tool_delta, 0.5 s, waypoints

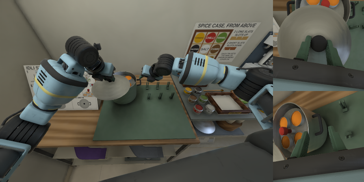R 50 376 492, -35 76 55, 92 39 5, 44. L -140 306 398, 12 86 49, 97 0 -23, 33. Base. Head -12 45. Camera 571, 0 71 71, 100 0 0

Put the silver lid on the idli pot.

R494506513502502506500 L586510563500500500490 B500500500
